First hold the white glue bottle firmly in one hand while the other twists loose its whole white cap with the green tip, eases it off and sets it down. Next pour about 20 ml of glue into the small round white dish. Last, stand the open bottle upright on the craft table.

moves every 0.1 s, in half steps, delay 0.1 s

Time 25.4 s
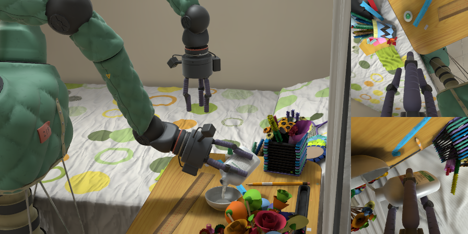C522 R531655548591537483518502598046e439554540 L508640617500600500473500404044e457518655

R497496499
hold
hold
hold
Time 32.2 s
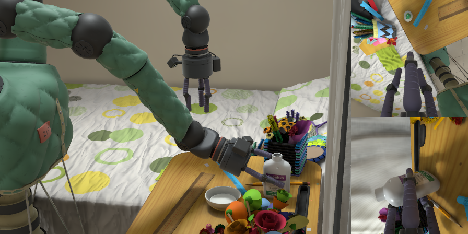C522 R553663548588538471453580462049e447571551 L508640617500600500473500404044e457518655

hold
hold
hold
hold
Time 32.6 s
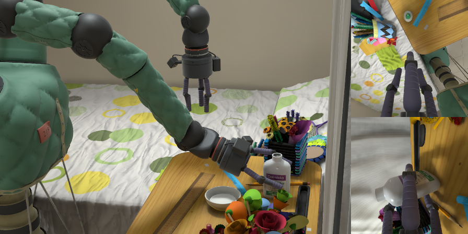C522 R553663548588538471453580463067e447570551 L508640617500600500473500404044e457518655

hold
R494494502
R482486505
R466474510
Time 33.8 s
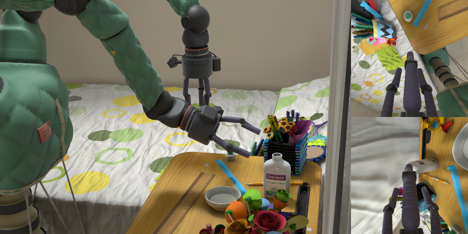C522 R533640555588538472453580463067e439542550 L508640617500600500473500404044e457518655

R475458506
R488478503
hold
hold
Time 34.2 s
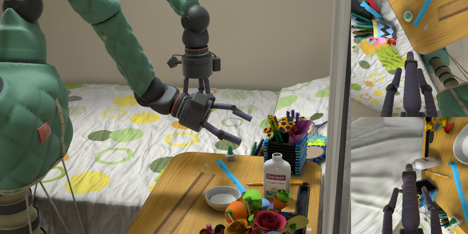C522 R530635555588538471453580463067e437537550 L508640617500600500473500404044e457518655

hold
hold
hold
hold
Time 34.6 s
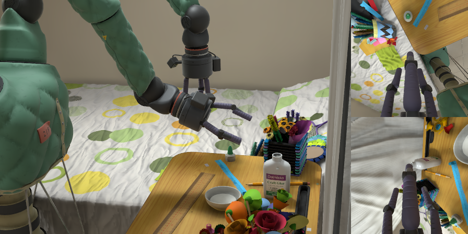C522 R530635555588538471453580463067e437537550 L508640617500600500473500404044e457518655

hold
hold
hold
hold
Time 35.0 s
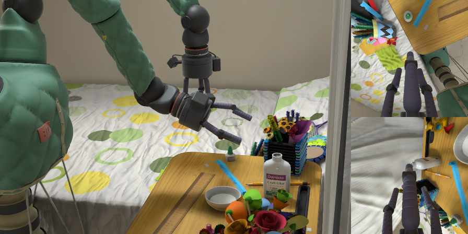C522 R530635555588538471453580463067e437537550 L508640617500600500473500404044e457518655

hold
hold
hold
hold
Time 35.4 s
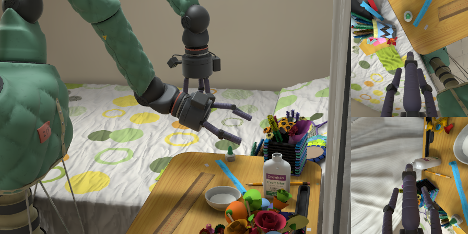C522 R530635555588538471453580463067e437537550 L508640617500600500473500404044e457518655

hold
hold
hold
hold
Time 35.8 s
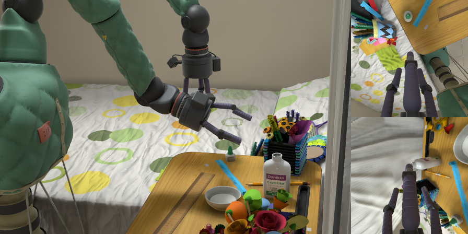C522 R530635555588538471453580463067e437537550 L508640617500600500473500404044e457518655

done
